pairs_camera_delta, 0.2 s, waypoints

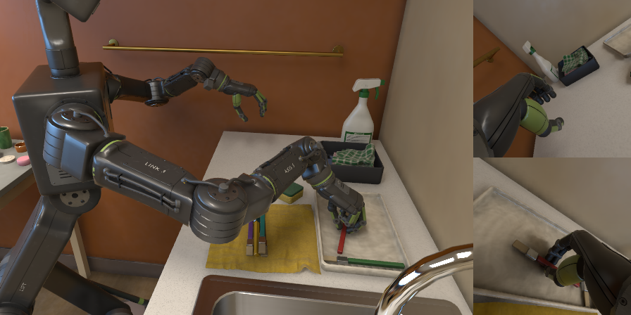R 266 170 875, 5 90 44, 94 10 -32, 8, tips 15 37 123, 23 60 125, 7 60 125, -10 43 56, -22 42 51. L 56 -141 1179, 34 83 43, -94 30 17, 41, tips 15 -19 124, 21 -75 125, 4 -75 125, -13 -76 122, -28 -77 109. Base. Camera 1483, 0 -89 -46

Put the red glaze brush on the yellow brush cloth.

R: position x=+0 y=-3 z=-2 grip=-8 thumb thumb_x=+1 thumb_y=+7 thumb_z=-2 index index_x=-1 index_y=-5 index_z=-1 middle middle_x=+0 middle_y=-4 middle_z=-1 ring ring_x=+0 ring_y=-1 ring_z=+0 little little_x=+1 little_y=+0 little_z=+0 | L: position x=+0 y=+0 z=+0 rotation rx=+0.0 ry=+0.0 rz=-0.1 grip=+1 thumb thumb_x=+0 thumb_y=+0 thumb_z=+0 index index_x=+0 index_y=+0 index_z=+0 middle middle_x=+0 middle_y=+0 middle_z=+0 ring ring_x=+0 ring_y=+0 ring_z=+0 little little_x=+0 little_y=+0 little_z=+0 | base forward=+0 left=+0 turn_left=+0.0
